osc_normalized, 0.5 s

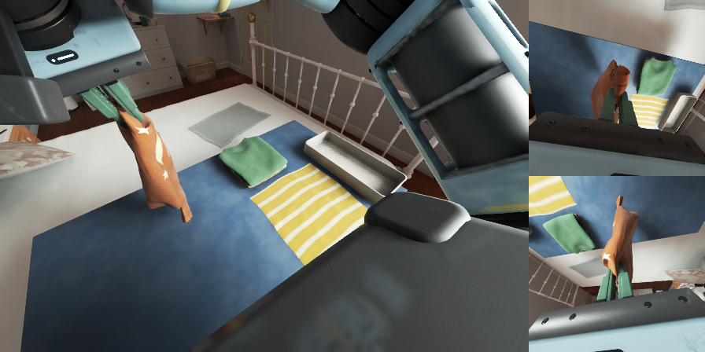R 490 2 1107, 46 -8 -89, -7 99 -13, 7. L 594 12 1105, 5 -12 -99, 8 -99 13, 9. Base. Head -31 49. Camera 204 -41 1232, 56 -34 -75, -52 -85 0

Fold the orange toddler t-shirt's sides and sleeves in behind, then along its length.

[-0.017, 0.290, -0.047, 0.192, 0.015, 0.000, 0.93, -0.020, 0.292, -0.049, 0.190, 0.011, 0.008, 0.89, 0.000, 0.000, 0.000, 0.000, 0.000]
